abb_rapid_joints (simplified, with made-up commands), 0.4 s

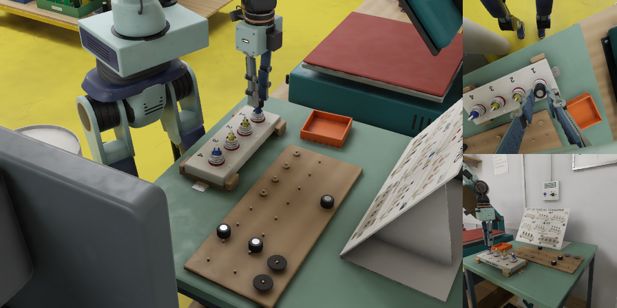R joints -64 28 -58 128 37 42 148, 386 89 105, 0 0 -100, -22 98 0, 25. Torso joints 443. Base. Camera 1208 -640 771, -62 49 -61, 63 78 -1
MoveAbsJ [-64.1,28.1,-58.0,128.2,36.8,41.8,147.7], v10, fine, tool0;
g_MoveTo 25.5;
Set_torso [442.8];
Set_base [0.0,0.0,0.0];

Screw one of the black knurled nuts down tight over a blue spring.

MoveAbsJ [-64.4,28.5,-58.4,127.8,36.3,42.5,148.5], v10, fine, tool0;
g_MoveTo 35.6;
